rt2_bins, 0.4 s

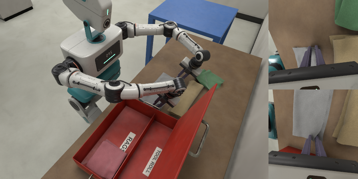R 467 14 24, -37 1 -93, 93 -2 -37, 15. L 480 291 21, -37 1 -93, 93 -3 -37, 15. Base. Camera 715 -578 904, -37 53 -76, 82 57 1

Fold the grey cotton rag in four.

0 128 128 128 128 128 128 211 129 128 129 128 128 128 211 128 128 128
